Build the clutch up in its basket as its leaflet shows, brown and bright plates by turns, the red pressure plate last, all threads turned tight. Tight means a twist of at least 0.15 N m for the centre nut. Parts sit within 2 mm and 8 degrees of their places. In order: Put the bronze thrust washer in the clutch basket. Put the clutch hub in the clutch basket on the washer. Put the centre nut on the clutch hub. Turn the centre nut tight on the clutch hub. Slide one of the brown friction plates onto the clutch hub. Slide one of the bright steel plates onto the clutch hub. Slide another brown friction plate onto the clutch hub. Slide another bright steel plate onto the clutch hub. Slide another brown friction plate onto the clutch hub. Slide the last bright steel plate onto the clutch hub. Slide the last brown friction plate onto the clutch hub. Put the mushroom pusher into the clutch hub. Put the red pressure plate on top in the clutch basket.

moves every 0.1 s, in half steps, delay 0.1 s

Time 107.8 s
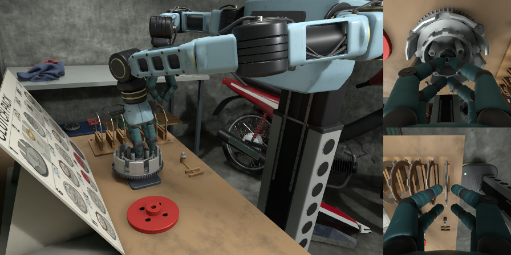C522 R479557470500600500587500549012t519486631i519514631m481514631r481486631e489496546 L475575410514599507458500591008t518513631i519488630m481489630r481511630e533505371

L504480499t500504501
hold
hold
Lt500499500
hold
hold
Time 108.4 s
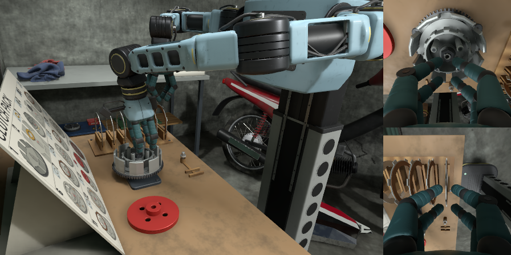C522 R479556470500600500587500549012t519486631i519514631m481514631r481486631e489496546 L475573410514599507457500590013t518515631i519485631m481485631r481514631e534504370

R502516498 L502478498500496502500t500512500i500488500m500488500r500512500
R501532496 L501456494497488505500t500524500i500476500m500476500r500524500
R501544496 L498434484494472511500t500533500i500466500m500466500r500534500
R503544495t500505500i500495500m500495500r500505500 L495426479492454515500t500536500i500462500m500462500r500538500
R504532499 L494420477500442514500t500526500r500528500
